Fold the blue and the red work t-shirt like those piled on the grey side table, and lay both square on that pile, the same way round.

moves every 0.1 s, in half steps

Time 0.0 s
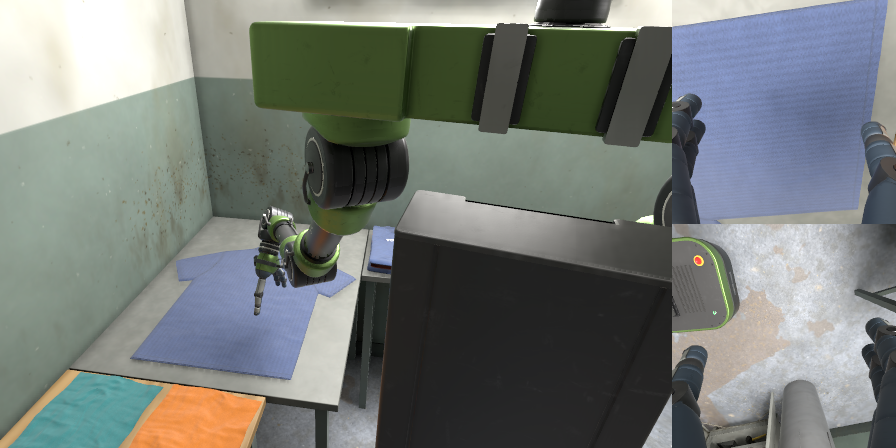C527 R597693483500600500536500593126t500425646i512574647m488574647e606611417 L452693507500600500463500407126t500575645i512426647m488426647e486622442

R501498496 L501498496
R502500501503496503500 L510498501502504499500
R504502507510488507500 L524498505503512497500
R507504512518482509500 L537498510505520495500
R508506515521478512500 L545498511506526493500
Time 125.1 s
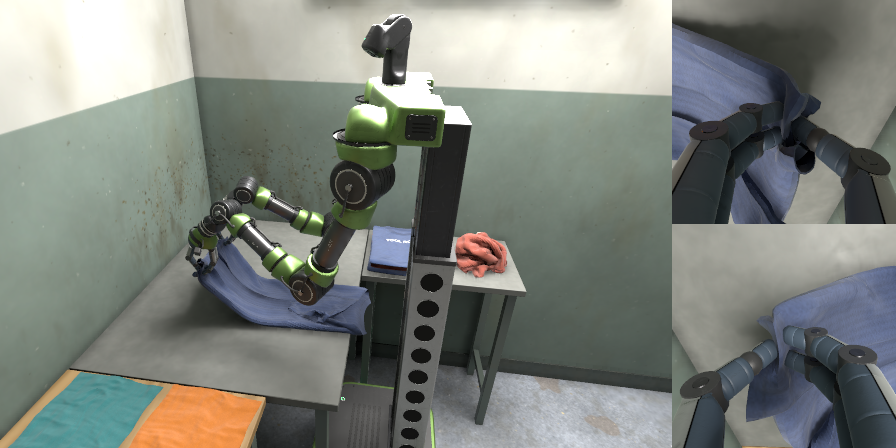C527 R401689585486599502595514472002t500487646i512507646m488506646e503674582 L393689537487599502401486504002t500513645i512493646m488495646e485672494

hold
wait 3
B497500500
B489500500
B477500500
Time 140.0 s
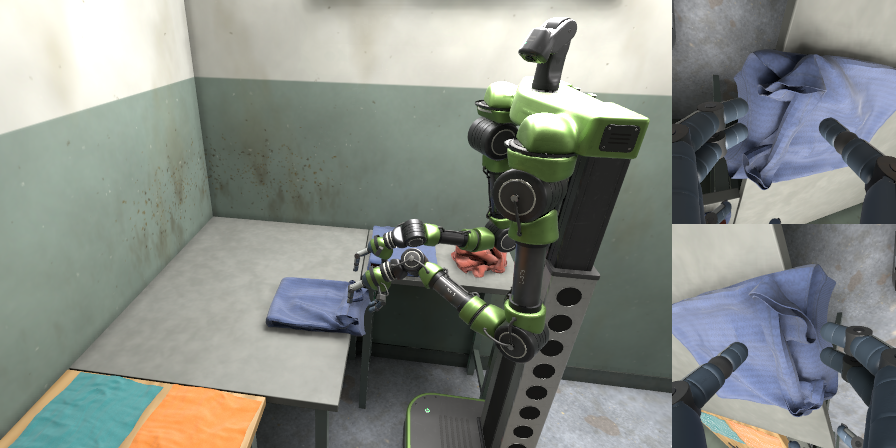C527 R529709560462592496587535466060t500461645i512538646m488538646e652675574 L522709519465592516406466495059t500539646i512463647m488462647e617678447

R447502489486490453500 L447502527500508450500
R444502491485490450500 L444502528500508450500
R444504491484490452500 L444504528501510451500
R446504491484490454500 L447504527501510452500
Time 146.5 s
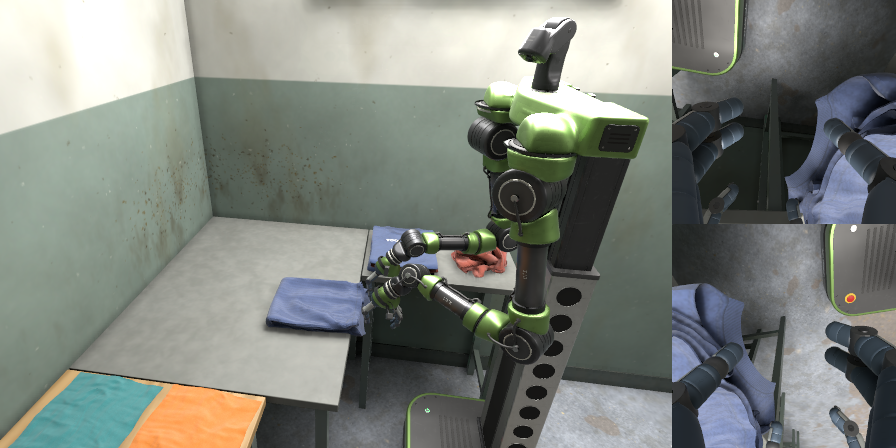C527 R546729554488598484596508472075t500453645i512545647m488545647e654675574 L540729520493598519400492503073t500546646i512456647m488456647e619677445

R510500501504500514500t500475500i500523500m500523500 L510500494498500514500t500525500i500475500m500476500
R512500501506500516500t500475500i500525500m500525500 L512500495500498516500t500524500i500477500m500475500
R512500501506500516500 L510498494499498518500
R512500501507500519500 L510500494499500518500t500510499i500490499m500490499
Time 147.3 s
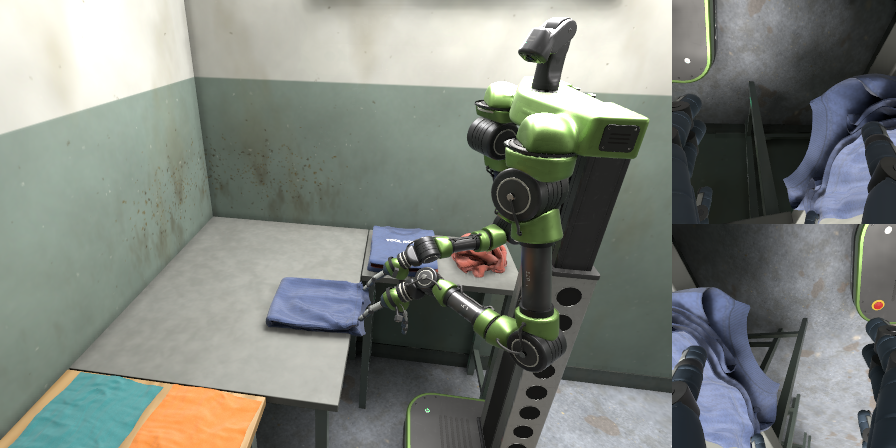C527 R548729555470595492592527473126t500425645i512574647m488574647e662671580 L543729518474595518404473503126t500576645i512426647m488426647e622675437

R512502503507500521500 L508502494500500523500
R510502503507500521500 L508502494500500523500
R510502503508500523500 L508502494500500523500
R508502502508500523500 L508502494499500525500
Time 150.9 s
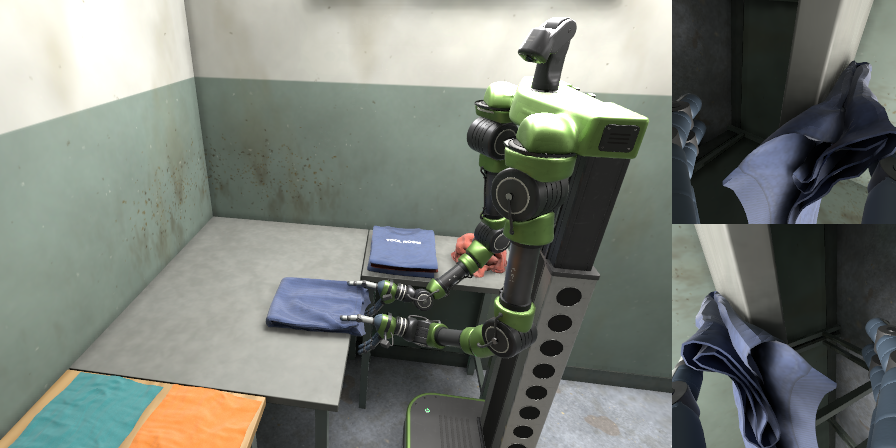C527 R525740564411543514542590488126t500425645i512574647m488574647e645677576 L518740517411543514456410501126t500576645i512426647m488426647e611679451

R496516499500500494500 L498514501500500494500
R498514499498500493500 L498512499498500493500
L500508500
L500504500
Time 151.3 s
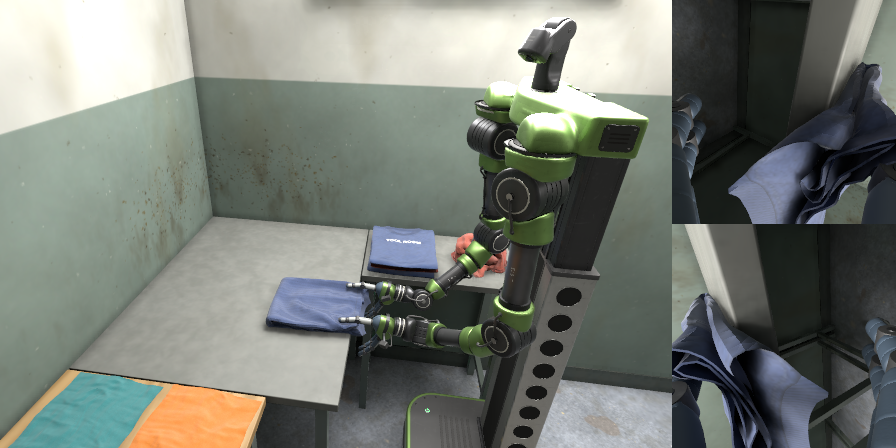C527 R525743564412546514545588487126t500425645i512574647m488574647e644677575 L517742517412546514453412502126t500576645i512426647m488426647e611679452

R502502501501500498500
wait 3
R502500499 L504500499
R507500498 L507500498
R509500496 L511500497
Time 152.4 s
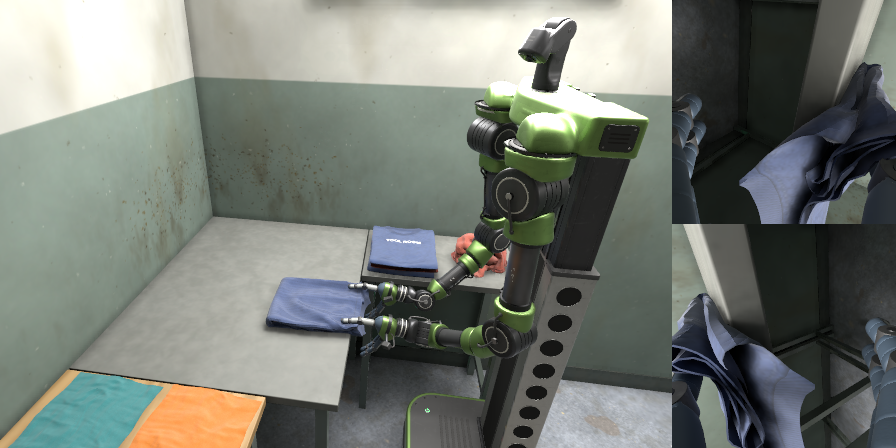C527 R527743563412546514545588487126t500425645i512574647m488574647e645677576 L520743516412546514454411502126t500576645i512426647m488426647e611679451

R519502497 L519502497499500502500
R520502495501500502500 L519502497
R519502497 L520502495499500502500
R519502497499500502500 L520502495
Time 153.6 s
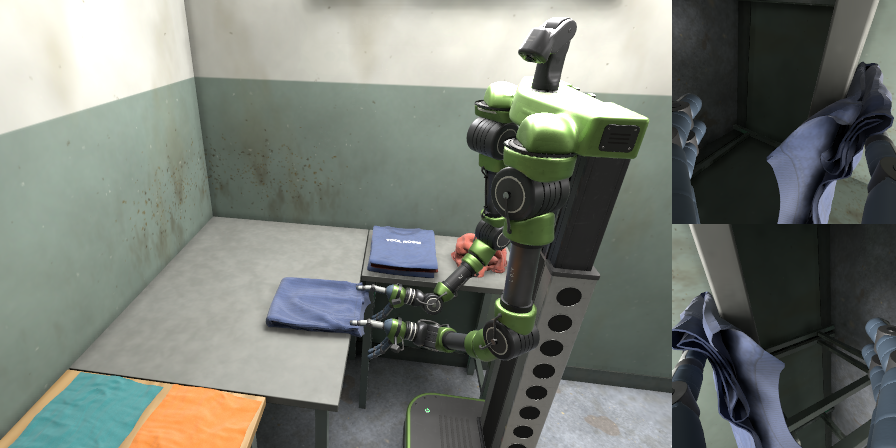C527 R534744562411544514542590488126t500425645i512574647m488574647e647676579 L526744515411544514456410502126t500576645i512426647m488426647e611679449

L502498501
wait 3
R500492500 L500492500
R500484500498500499500 L500486500
R500478500499500498500 L500480500501500498500
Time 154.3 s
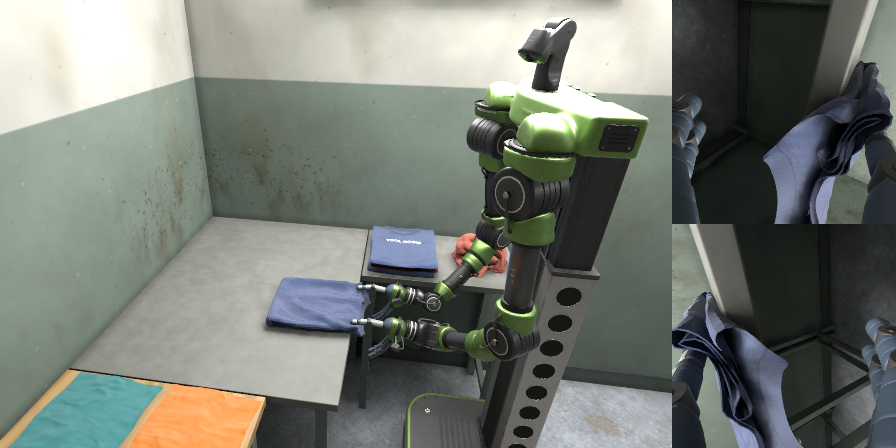C527 R534743562411544514542590488126t500425645i512574647m488574647e647676580 L526743515411544514456410502126t500576645i512426647m488426647e612679448

R500476500 L500478500
R498478499 L498482499
R496482499 L496486499501500498500
R494488500 L492492500
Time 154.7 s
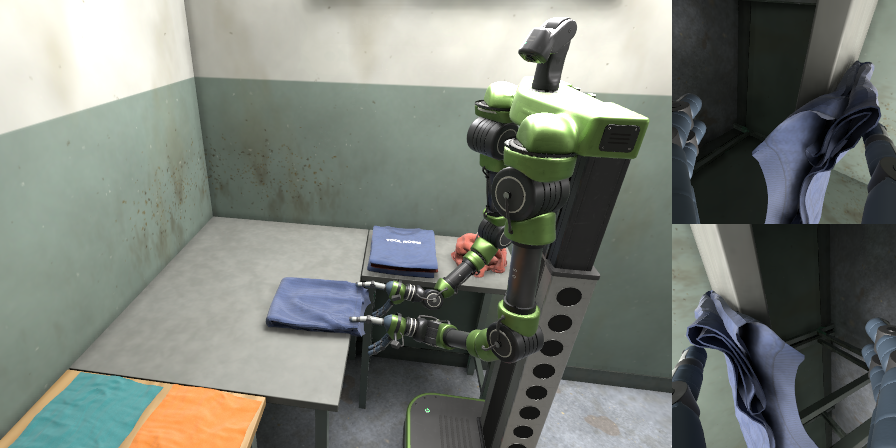C527 R533740562412545514543589488126t500425645i512574647m488574647e649675581 L526740515412545514455411502126t500576645i512426647m488426647e613678446

R489494501 L487496501
R482498503 L481498503
R476500504 L474500503
R472502504 L472502504
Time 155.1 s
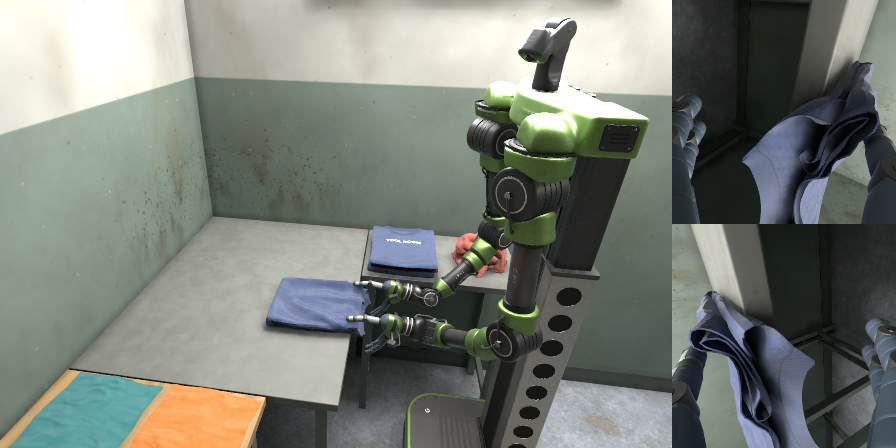C527 R530740563412545514543589488126t500425645i512574647m488574647e649676579 L523740516412545514455411502126t500576645i512426647m488426647e613678447

R472504504 L474504503
R479506502501500498500 L481506503
R485508502 L487506503
R492508500 L493510502
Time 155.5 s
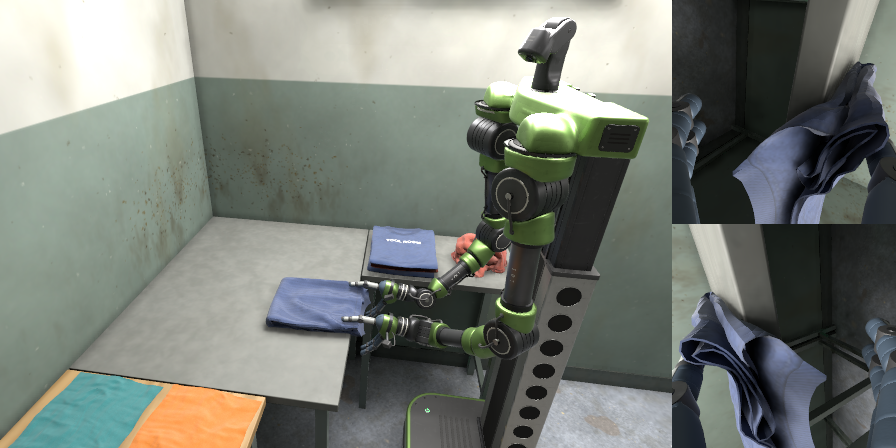C527 R527741563412545514544589488126t500425645i512574647m488574647e646676577 L519741516412545514455411502126t500576645i512426647m488426647e612679450

R496512501 L496514501
R498516499 L498518499
R498520499 L498518499
R498522499 L500520500
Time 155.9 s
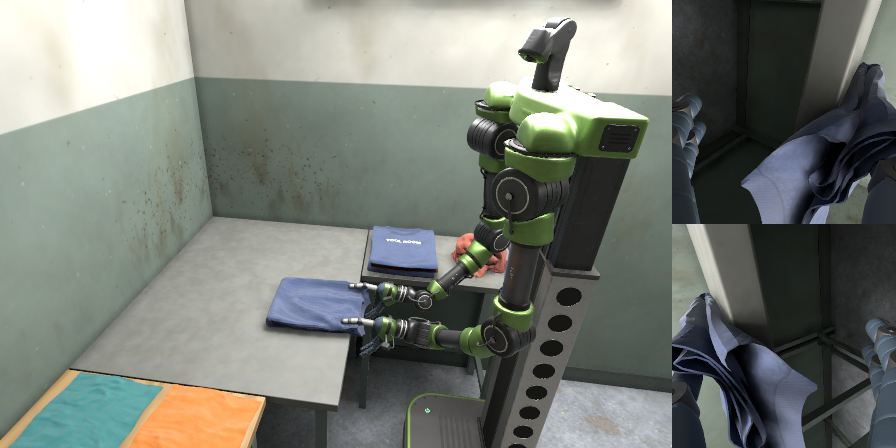C527 R526743563412545514544589488126t500425645i512574647m488574647e644677576 L519744517412545514455411502126t500576645i512426647m488426647e611679452

R500522500 L500518500
R504514499 L502514499
R506508500 L507510498t500499500
R511502499 L511504499
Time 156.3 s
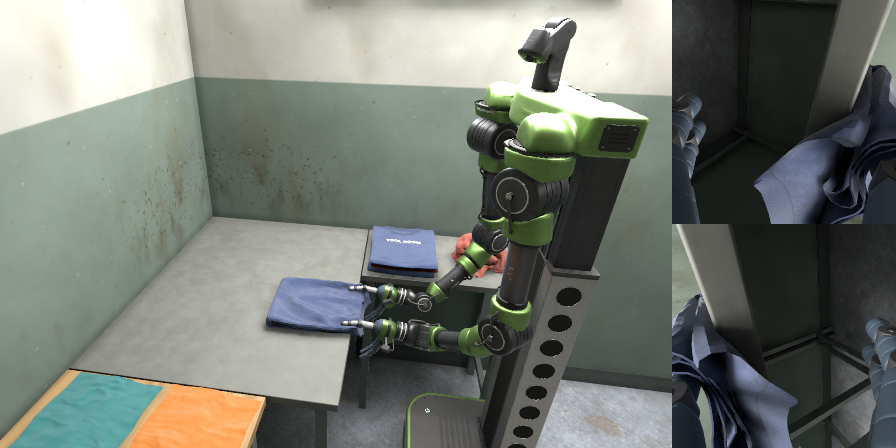C527 R526746563412545514544589488126t500425645i512574647m488574647e643677575 L519746516412545514455411502126t500576645i512426647m488426647e610679453

R513502497 L513502497
R515500498 L516500496t500498501
R518500497 L518500497
R518500497 L518500497
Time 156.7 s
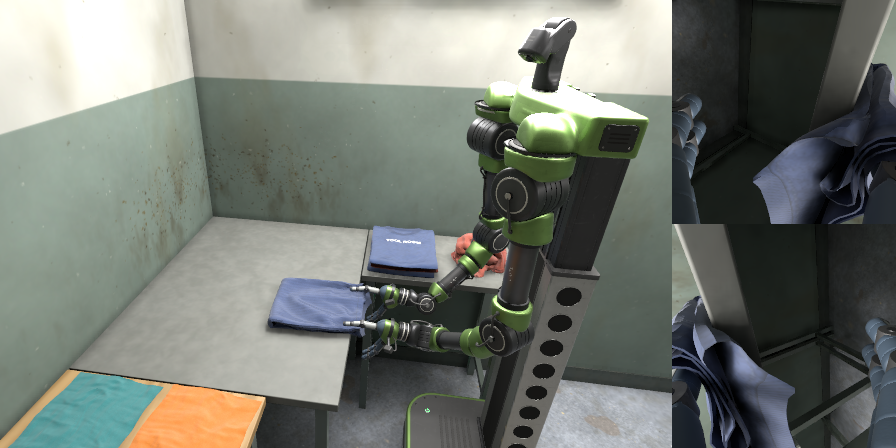C527 R529746563412546514544589488126t500425645i512574647m488574647e644677576 L521746516412545514455411502126t500576645i512426647m488426647e610679452

R519500497 L518500497
R518500497 L518500497t500498501
R518500497 L519500497t500497501
R518500497 L518500497
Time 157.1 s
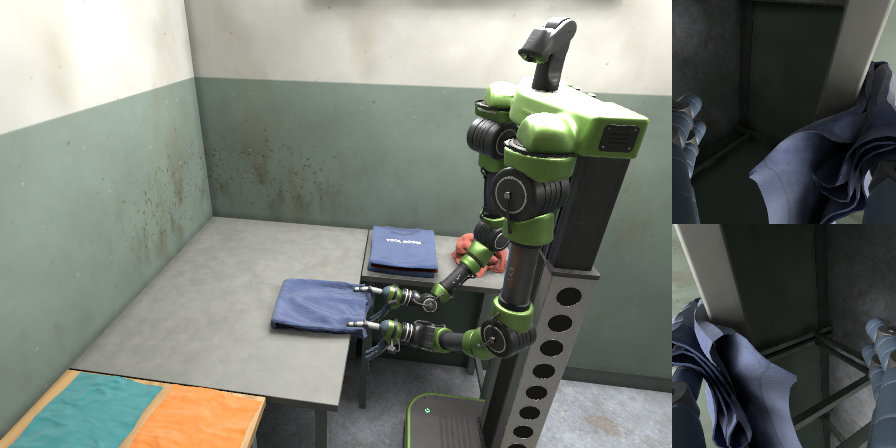C527 R531746563412546514544589488126t500425645i512574647m488574647e645677578 L524746516412545514455411502126t500575645i512426647m488426647e611679451

R515500498 L515500498t500497501
R513498497 L513500497t500498501
R511498499 L511500499
L509500498
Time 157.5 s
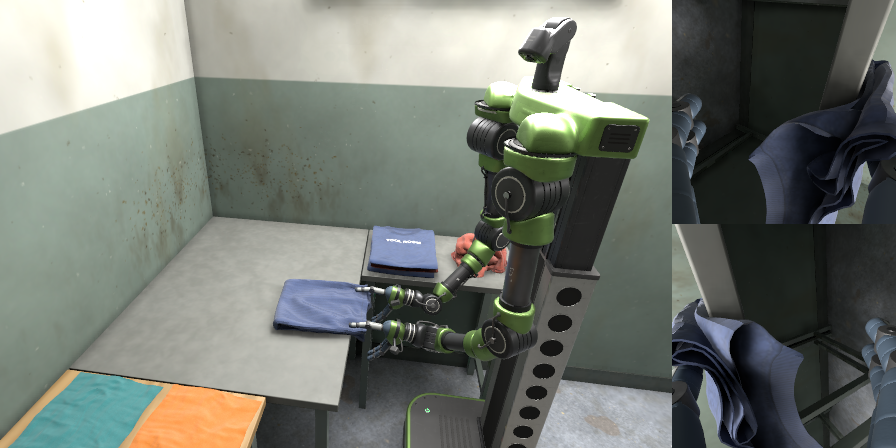C527 R533746562412546514544589488126t500425645i512574647m488574647e646676579 L526746515412545514455411502126t500575646i512426647m488426647e611679450

R504500499
hold
Lt500499501
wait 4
Lt500499500
hold
R502498501
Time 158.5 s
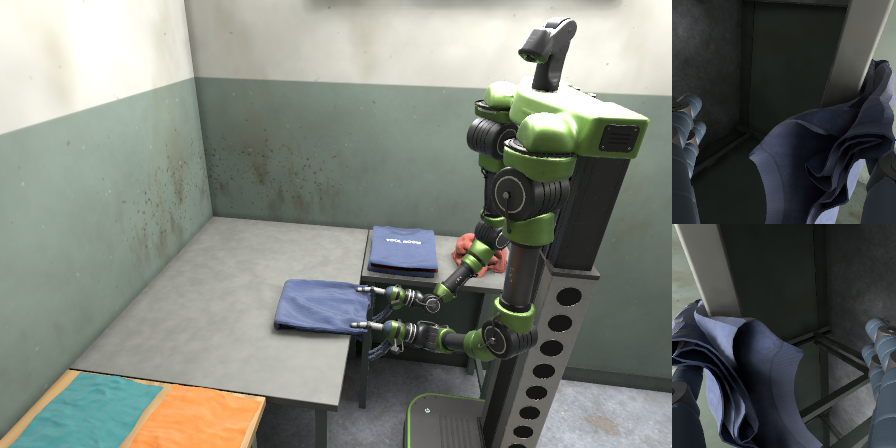C527 R534746562412546514544589488126t500425645i512574647m488574647e646676579 L526746515412545514455411502126t500575646i512426647m488426647e611679450

Re507506504 L500498500e504508493
Re513514506 Le506516485
Re520522510 Le510526478
Re525530513 Le514534473
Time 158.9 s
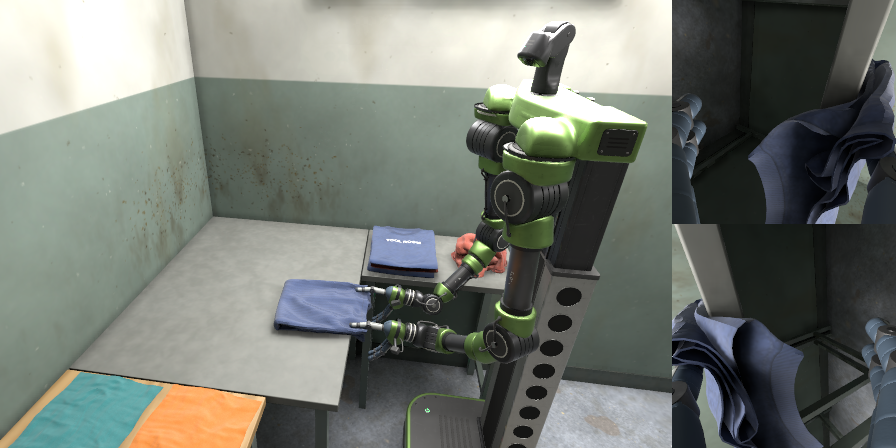C527 R534746562412546514544589488126t500425645i512574647m488574647e647678580 L526746515412545514454411502126t500575646i512426647m488426647e612681448

Re529536514 Le514540471
Re529540514 Le515544469
Re529542514 Le515546469
Re527540514 Le514544473
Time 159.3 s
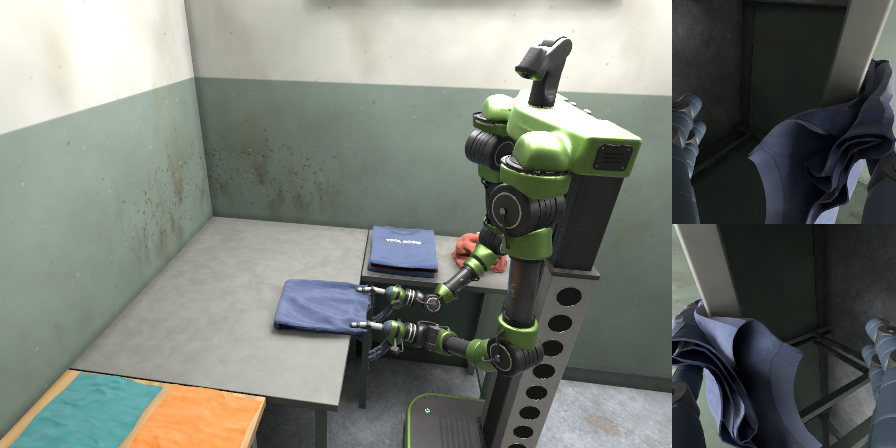C527 R534746562412546514544589488126t500425645i512574647m488574647e652684582 L526746515412545514454411502126t500575646i512426647m488426647e614687444

Re524538511 Lt500499500e511542474
Re520532510 L500500500e510536480
R501500498 Le508528486
hold
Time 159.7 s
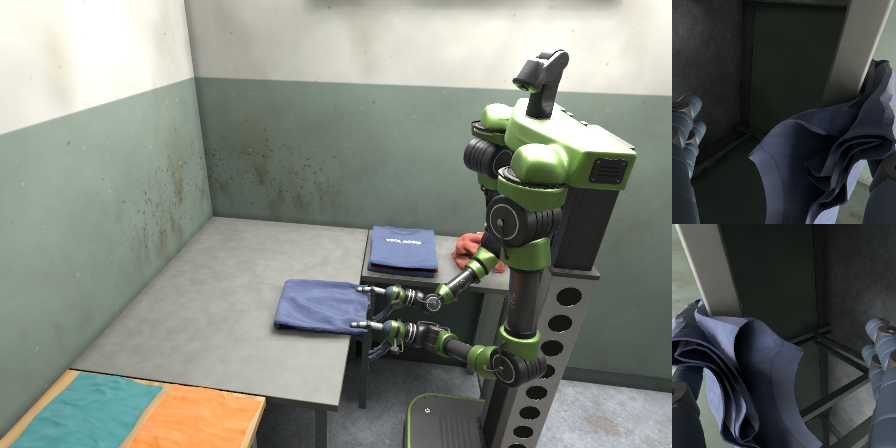C527 R534746562412546514544589488126t500425645i512574647m488574647e655689584 L526746515412545514454411502126t500575645i512426647m488426647e615693440

hold
R500500500
hold
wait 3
R500500500501500504500 L500502500499500504500
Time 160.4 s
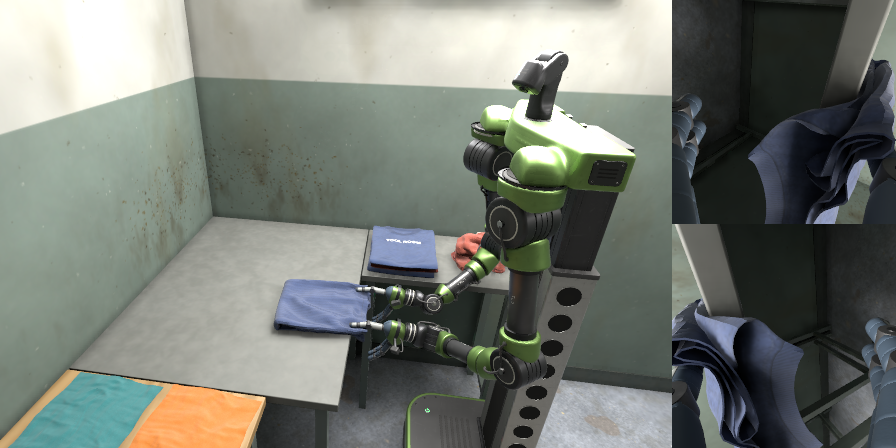C527 R534746562412546514544589488126t500425645i512574647m488574647e656690584 L526746515412545514455411502126t500575645i512426647m488426647e616694440

R500502500500500506500 L500502500500500506500
R498504499503500511500 L498504499501502511500t500499501
R498504499503498513500 L498502499500502515500
R496504501503498518500 L496504499501500517500
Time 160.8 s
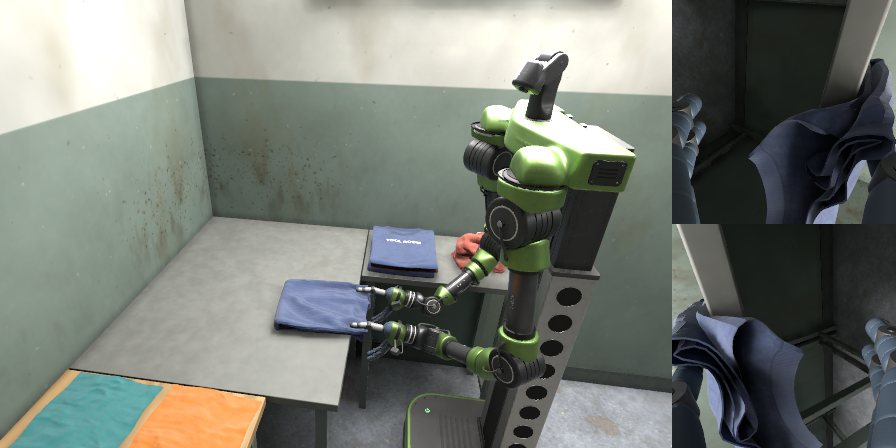C527 R533746562410541514540591489126t500425645i512574647m488574647e654691583 L526746515410541514459409502126t500575646i512426647m488426647e615694441

R496504501505498520500 L496504499501500519500
R494506500506500523500 L496506499500500521500
R496506501506500523500 L496506499500502523500
R496506501506500523500 L494506498500502523500
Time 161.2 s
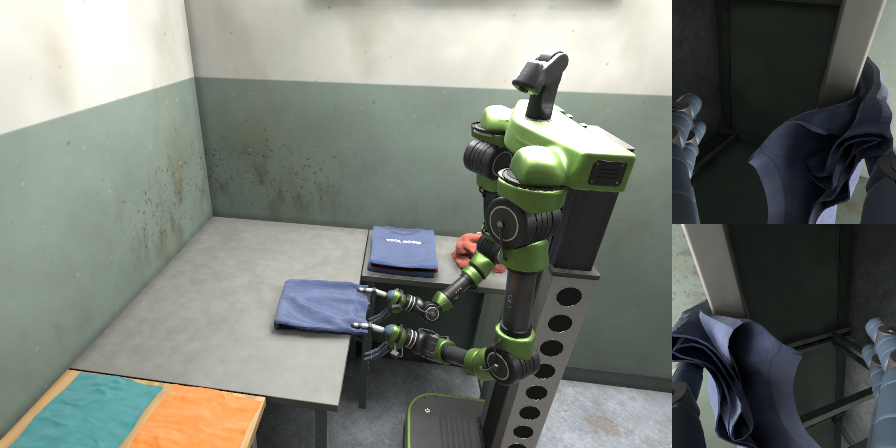C527 R532747563406531515530595492126t500425645i512574647m488574647e650692581 L525747515406531515469405501126t500575646i512426647m488426647e613695445

R496504501504500522500 L494506498502502523500
R496504499505498520500 L496504499502500521500
R496504499503498518500 L498504501501500519500
R496504499504500516500 L498504501500500516500t500500499
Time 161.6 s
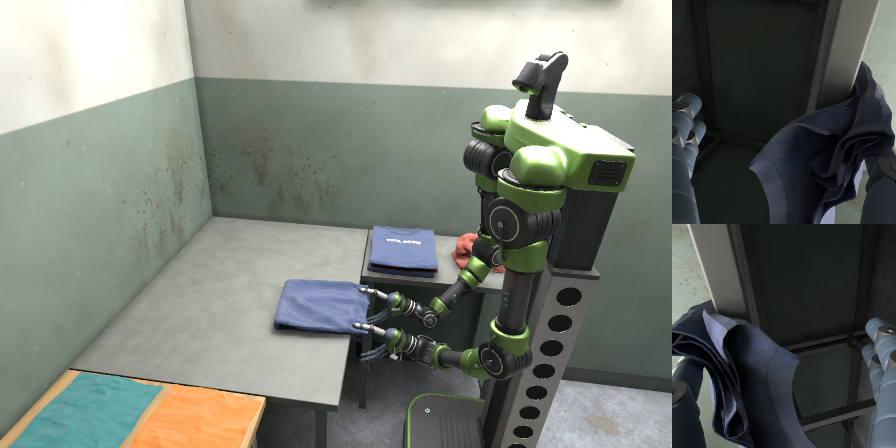C527 R532747563403519515519598494126t500425645i512574647m488574647e645694578 L524748515403520515480402501126t500574646i512426647m488426647e611696450

R498504499503500513500 L498502499501500513500
R498502499 L498502499500500508500
Lt500501500
hold
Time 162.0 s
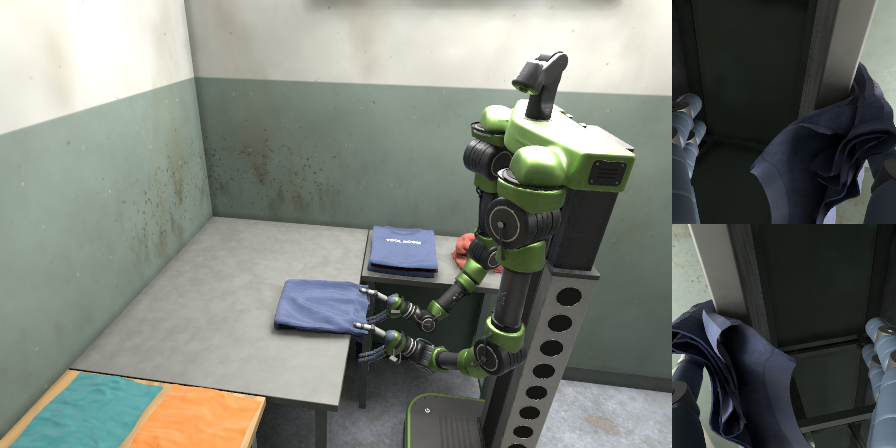C527 R531748563402514515513599495126t500425645i512574647m488574647e642695576 L524748515402514516486401501126t500575645i512426647m488426647e610696453

hold
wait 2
R500492500t500505500i500495500m500495500 L500494500t500495500i500505500m500505500
R500488500 L500488500
R500486500t500505500i500496500 L501486498t500495500i500505500m500505500
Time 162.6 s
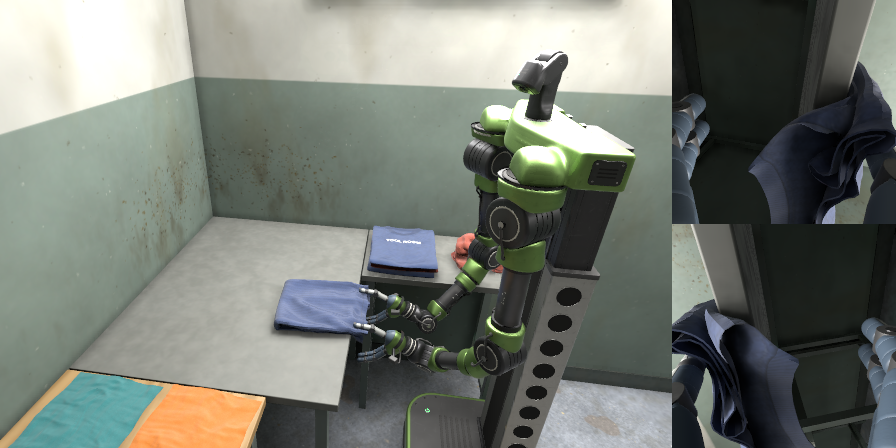C527 R531747563402514515513599495124t500429646i512570647m488570647e643695576 L523747515402514516486401501124t500572646i512430647m488430647e610696453

R502488501t500505500i500496500m500497500 L501486498t500495500i500504500m500504500
R500488500t500505500i500496500m500496500 L501488498t500495500i500504500m500505500
R500490500t500505500i500496500 L500488500t500495500i500504500
R500490500t500504500i500496500m500497500 L500490500t500495500i500504500m500504500
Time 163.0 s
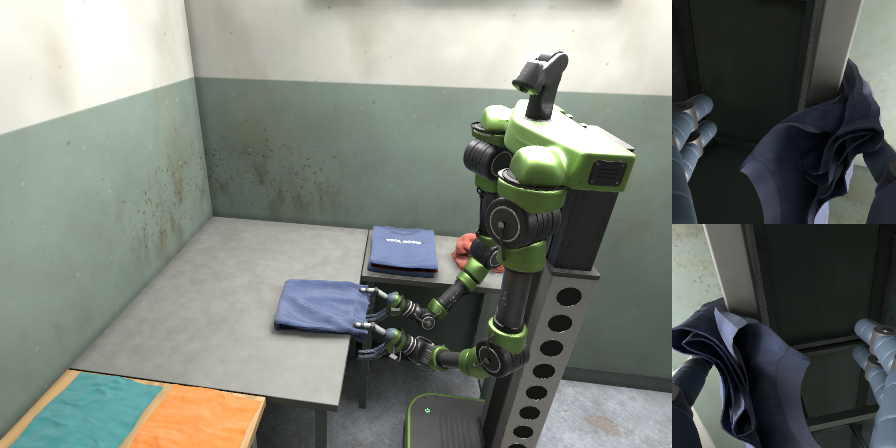C527 R531745563402514515513599496114t500435646i512565647m488565647e644694577 L523745515402514516486401501113t500566646i512435647m488436647e611696451

R500490500t500504500i500496500m500497500 L500490500t500495500i500504500m500504500
R500490500t500504500i500496500m500497500 L500490500t500495500i500504500m500504500
R500490500t500504500i500496500m500497500 L500490500t500496500i500504500m500504500
R500490500t500504500i500496500m500497500 L500492500t500496500i500504500m500504500
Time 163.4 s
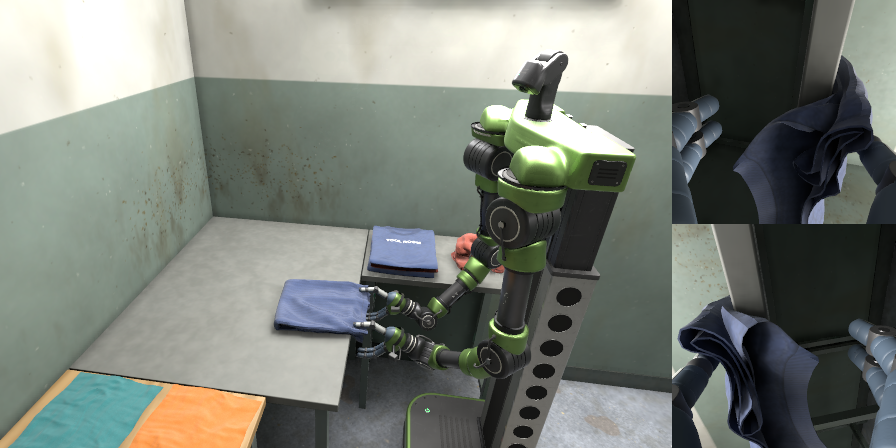C527 R531744563402514515513599496104t500440646i512560647m488562647e645694577 L523744515402514516486401501103t500560646i512440647m488440647e611696450

R500490500t500504500i500496500m500497500 L500490500t500495500i500504500m500504500
R500490500t500504500i500496500m500497500 L500490500i500504500m500504500
R500490500t500504500i500496500m500497500 L500490500t500495500i500504500m500505500
R500490500t500504500i500496500m500497500 L500492500t500495500i500504500m500505500
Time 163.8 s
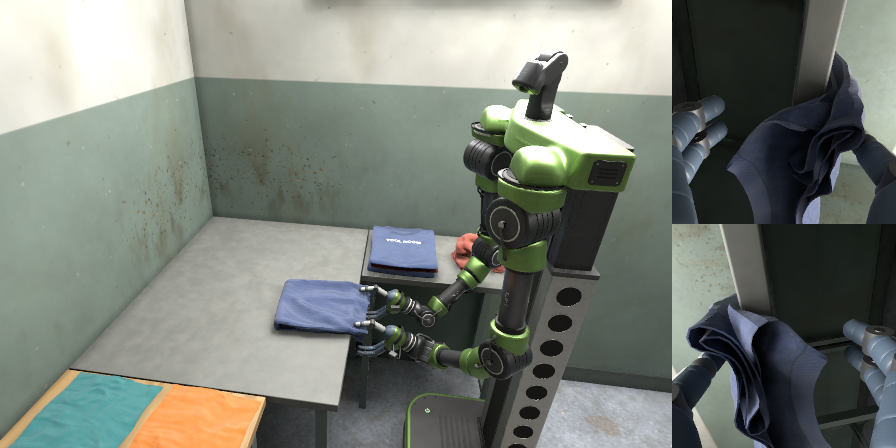C527 R530743563402514515513599495096t500444646i512555647m488558647e646694577 L523743515402514516486401501093t500555646i512444647m488445647e612696449

R500490500t500504500i500496500m500497500 L498490499t500495500i500504500m500505500
R500490500t500504500i500496500m500497500 L498490499t500495500i500504500m500505500
R500490500t500504500i500496500m500497500 L498490499t500495500i500504500m500505500
R500490500t500504500i500496500m500497500 L501490498t500495500i500504500m500505500
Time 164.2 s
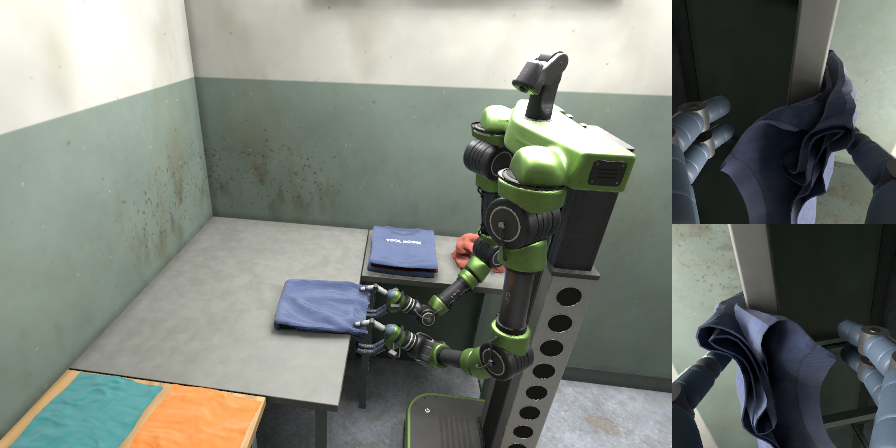C527 R530741563402514515513599495087t500449646i512551647m488555647e647693578 L523741515402514516486401501082t500549646i512449647m488451647e612696449

R500490500t500504500i500496500m500497500 L501490498t500495500i500505500m500505500
R500490500t500504500i500496500m500496500 L500490500t500495500i500505500m500505500
R500490500t500504500i500496500 L500490500t500495500i500505500m500505500
R500490500t500505500i500496500m500496500 L500490500t500495500i500505500m500505500
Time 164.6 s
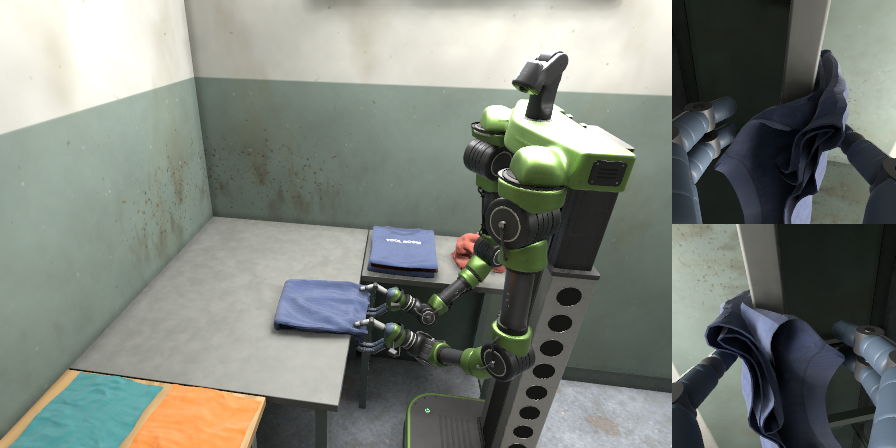C527 R530740563402514515513599496079t500453646i512547647m488551647e648693578 L523740515402514516486401501071t500544646i512454647m488456647e613696448

R500492500t500505500i500496500m500496500 L500492500t500495500i500505500m500505500
R500492500t500505500i500495500m500496500 L500490500t500495500i500505500m500505500
R500490500t500505500i500495500m500496500 L500490500t500495500i500505500m500505500
R500490500t500505500i500495500m500496500 L501490498t500495500i500505500m500505500
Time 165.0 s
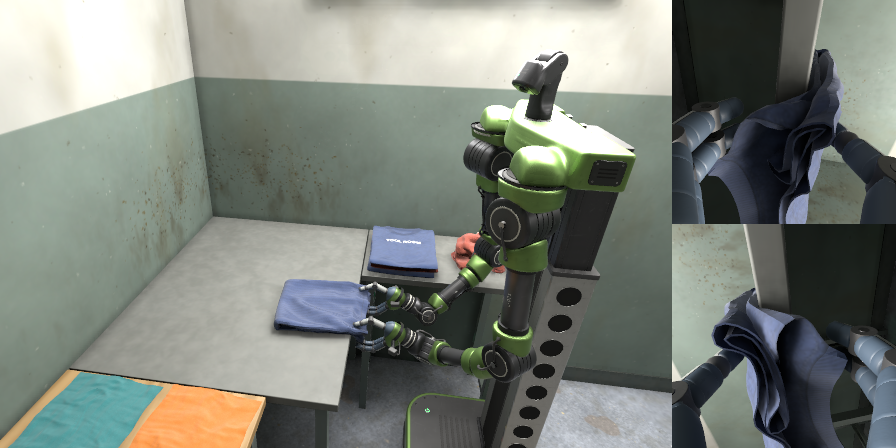C527 R530738563402514515513599496068t500459646i512542647m488547647e648693578 L522738515402514516486401501060t500538646i512460647m488462647e613696447

R500490500t500505500i500495500m500496500 L501490498t500495500i500505500m500505500
R500490500t500505500i500495500m500496500 L500490500t500495500i500505500m500505500
R500490500t500505500i500495500m500496500 L500490500t500495500i500505500m500505500
R500490500t500505500i500495500m500496500 L500490500t500495500i500505500m500505500
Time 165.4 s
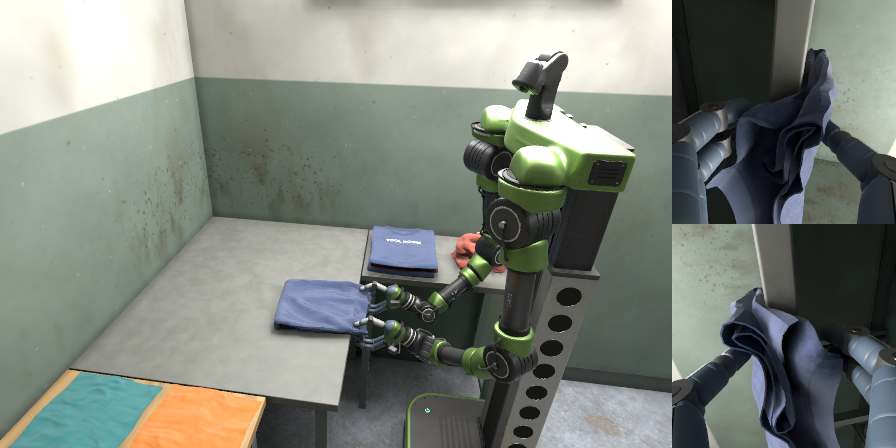C527 R530737563402514515513599496058t500465646i512536647m488543647e649693578 L522737515402514516486401501049t500532646i512465647m488467647e614695446

R498490499t500505500i500495500m500495500 L500492500t500495500i500505500m500505500
R498490499t500505500i500495500m500495500 L498490499t500495500i500505500m500505500
R500490500t500506500i500494500m500495500 L498490499t500494500i500505500m500505500
R500490500t500506500i500494500m500495500 L500490500t500494500i500505500m500505500
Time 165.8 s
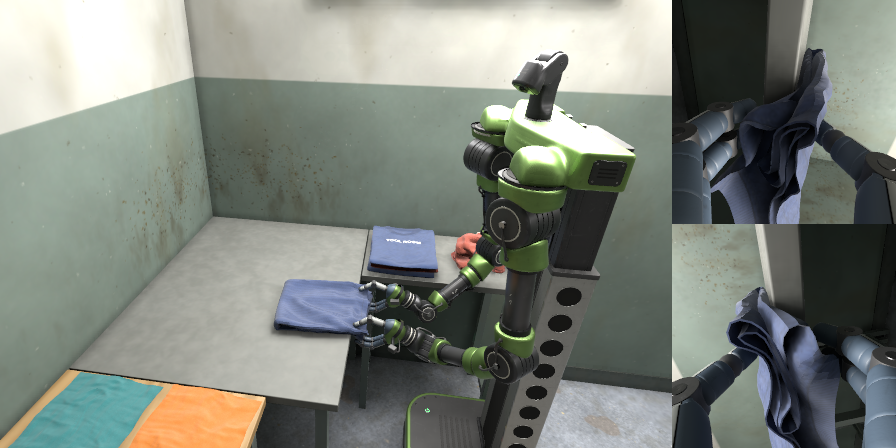C527 R529736563402514515513599496046t500471646i512531647m488537647e650693578 L522736515402514516486401501037t500526646i512471647m488473647e614695446

R500490500t500506500i500494500m500495500 L500490500t500494500i500506500m500505500
R500490500t500506500i500494500m500494500 L500490500t500494500i500506500m500505500
R500490500t500506500i500494500m500494500 L500490500t500494500i500506500m500505500
R500490500t500506500i500494500m500494500 L500490500t500494500i500506500m500506500
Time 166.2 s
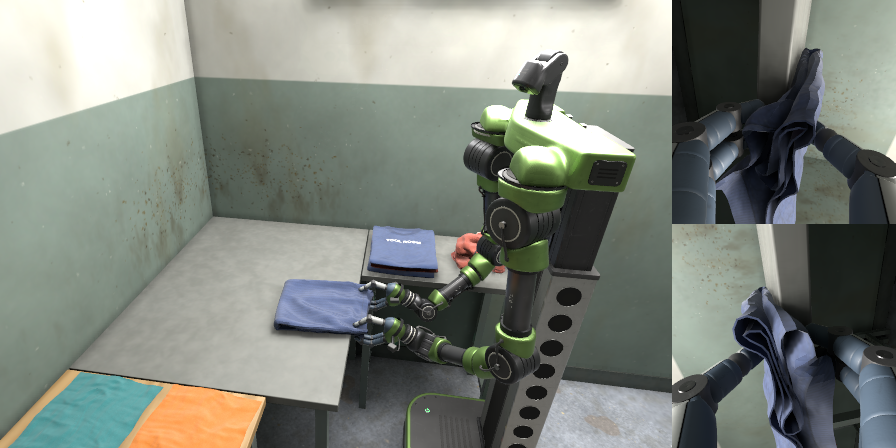C527 R529734563402514515513599495033t500478646i512524647m488531647e650692579 L522734515402514516486401501025t500520646i512477647m488478647e615695445

R500490500t500506500i500494500m500494500 L500492500t500494500i500506500m500506500
R500490500t500506500i500494500m500494500 L500492500t500494500i500506500m500506500
R500492500t500506500i500494500m500494500 L501492498t500493500i500506500m500506500
R500492500t500506500i500494500m500494500 L501492498t500493499i500506499m500506499
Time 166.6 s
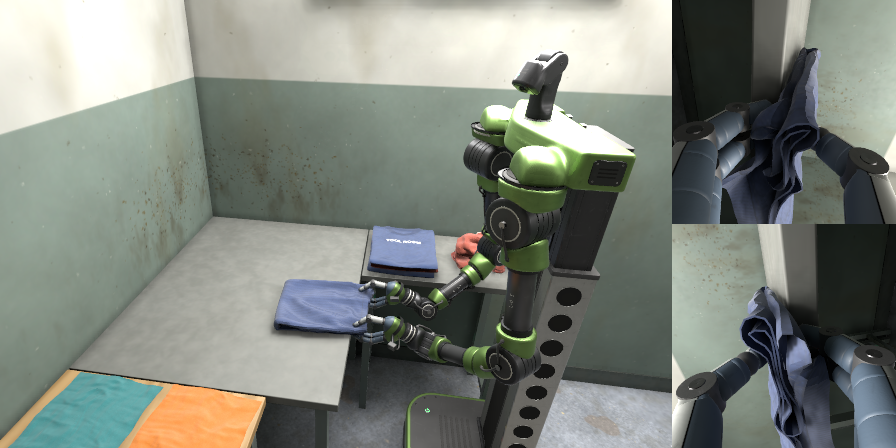C527 R529733563402514515513599496019t500485646i512517647m488525647e651692579 L522733515402514516486401501014t500514647i512483647m488483647e615695445

Rt500506500i500494500m500494500 L501492498t500492499i500507499m500507499
R500494500t500506500i500494500m500494500 L500494500t500497498i500507499m500507499
Rt500506499i500494499m500494499
Rt500507499i500493499m500494499 Lt500497498i500507499m500507499
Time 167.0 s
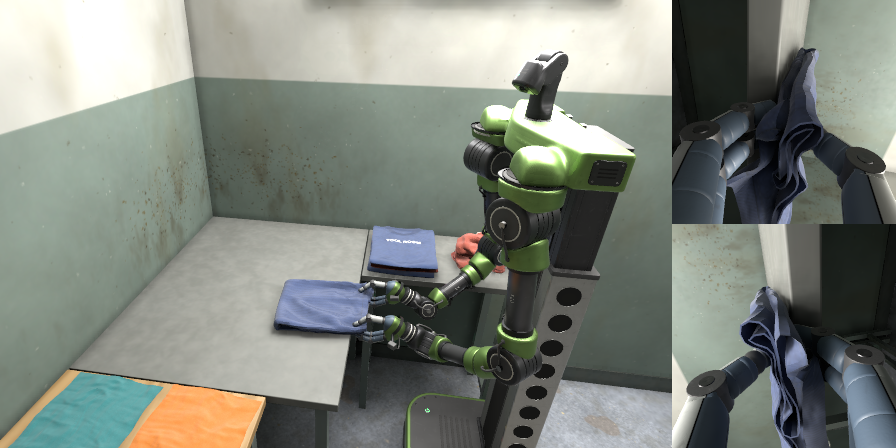C527 R529732563402514515513599496008t500490646i512512647m488518647e652692579 L521732515402514516486401501010t500514647i512487647m488487647e615695444

Rt500507499i500493499m500494499 Lt500497499i500507499m500507499
Rt500502499i500496499 Lt500497499i500507499m500507499
Ri500498499m500494500 Li500508499m500503499
Li500508499
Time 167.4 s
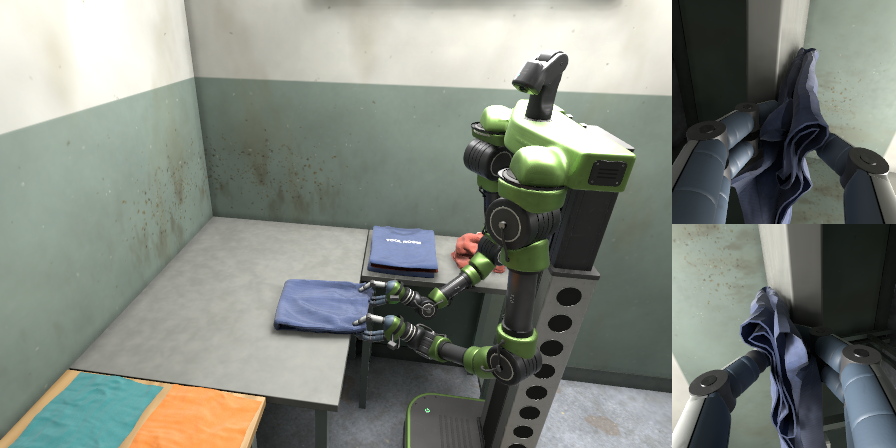C527 R529732563402514515513599496007t500490647i512511648m488515647e652692579 L521732515402514516486401501010t500516647i512490648m488489648e615695444

Rm500494500 Li500508499
Rm500493499 Lt500489496i500508496m500509497
Ri500497499m500493499 Lt500477489i500516491m500518492
Rm500492499 Lt500467481i500524486m500526487
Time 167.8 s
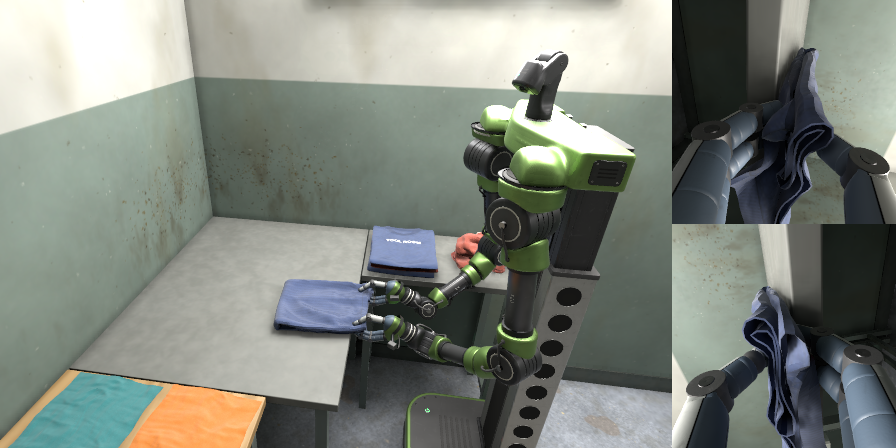C527 R529732563402514515513599496006t500489647i512512648m488511648e652692579 L521732515402514516486401501007t500515647i512492648m488490647e615695444

Rm500492499 Lt500466479i500526485m500526486
Rm500497498 Lt500467480
Rt500514494i500489496m500490495
Rt500526486i500480491m500481490
Rt500534478i500473485m500473485
Ri500474486
hold
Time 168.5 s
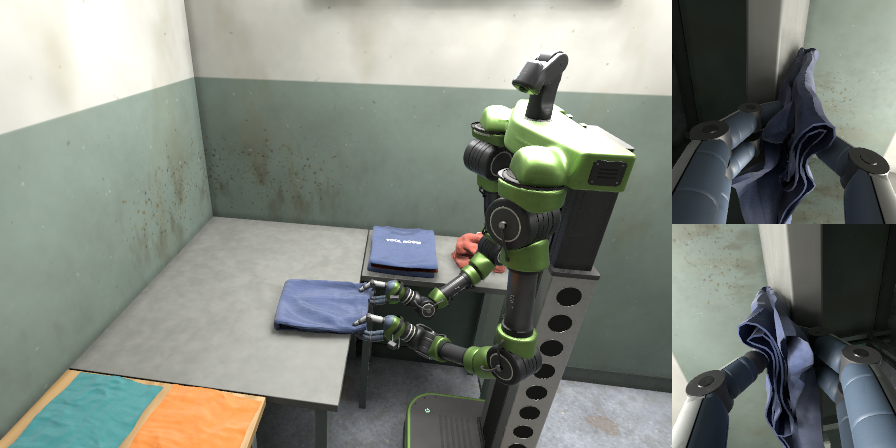C527 R529732563402514515513599496003t500490646i512509647m488509647e652692579 L521732515402514516486401501005t500514646i512492647m488491646e615695444

hold
R504496499 L502496499
R504492499498500499500 L502492499502500499500
R506488500497500497500 L505488497503500497500
R504486499497502497500 L505486497504500495500
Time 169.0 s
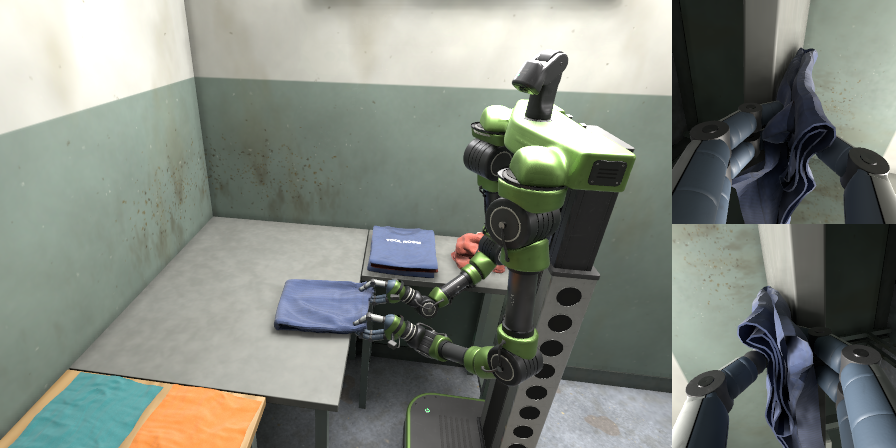C527 R529731563402515515514599495003t500490646i512509647m488509647e652692579 L522731515402515516485401500005t500514646i512492647m488491646e615695444

R504484499495502495500 L505484497502500494500
R504482499495502495500 L502482499502500494500
R504482501496500493500 L502480499502500492500
R504480501496500493500 L502478499503500490500
